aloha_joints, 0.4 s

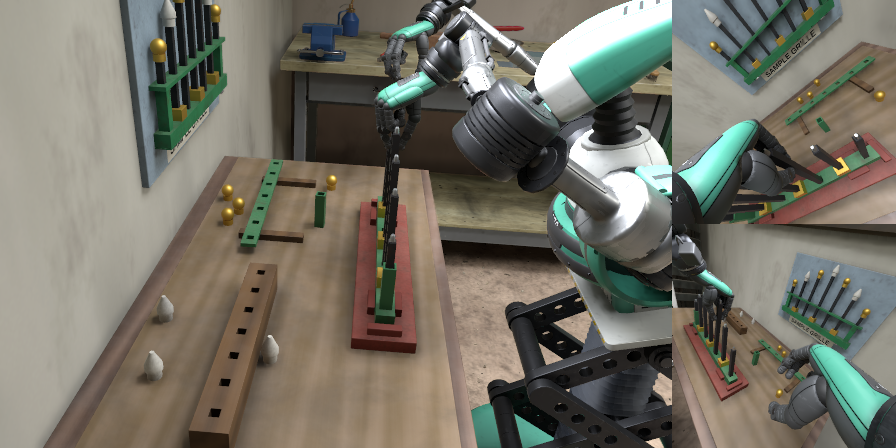R joints 102 100 -53 99 135 -82 -16, 426 -395 278, 2 42 -91, 84 49 24, 43, tips 15 18 124, 24 75 126, 6 76 125, -10 41 66, -21 39 60. L joints 138 12 -84 101 86 -98 90, 454 -78 237, 0 3 -100, -100 -4 0, 2, tips 15 -33 124, 16 -55 126, 7 -45 63, -10 -42 56, -22 -42 51. Torso joints 129. Base. Camera 497 935 615, 5 -88 -48, -100 -8 5
[2.413, 0.211, -1.470, 1.770, 1.495, -1.714, 1.570, 0.02, 0.015, -0.033, 0.124, 0.016, -0.055, 0.126, 0.007, -0.045, 0.063, -0.010, -0.042, 0.056, -0.022, -0.042, 0.051, 1.778, 1.744, -0.931, 1.720, 2.363, -1.426, -0.282, 0.44, 0.015, 0.018, 0.124, 0.024, 0.075, 0.126, 0.006, 0.076, 0.125, -0.010, 0.041, 0.066, -0.021, 0.039, 0.060, 0.129, 0.000, 0.000, 0.000]

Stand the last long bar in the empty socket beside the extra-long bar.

[2.407, 0.214, -1.475, 1.765, 1.487, -1.709, 1.562, 0.00, 0.016, -0.043, 0.121, 0.018, -0.046, 0.123, 0.007, -0.045, 0.063, -0.011, -0.042, 0.057, -0.021, -0.041, 0.051, 1.778, 1.745, -0.931, 1.721, 2.363, -1.426, -0.282, 0.45, 0.015, 0.018, 0.124, 0.024, 0.076, 0.126, 0.006, 0.076, 0.125, -0.010, 0.041, 0.065, -0.021, 0.039, 0.060, 0.129, 0.000, 0.000, 0.000]
